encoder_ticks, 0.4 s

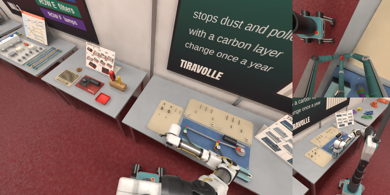R joints 31 45 -69 126 44 -93 97, 377 -144 15, 0 0 -100, 91 -42 0, 11, tips 0 -12 199, 12 7 199, -9 6 199. Torso joints 476. Base. Camera 47 2 1179, 55 8 -83, 13 -99 0
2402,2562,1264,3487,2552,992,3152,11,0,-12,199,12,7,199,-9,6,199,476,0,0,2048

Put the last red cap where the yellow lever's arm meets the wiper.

2401,2735,1365,3571,2667,1019,3181,0,0,-7,198,3,2,197,-2,1,196,477,0,0,2048
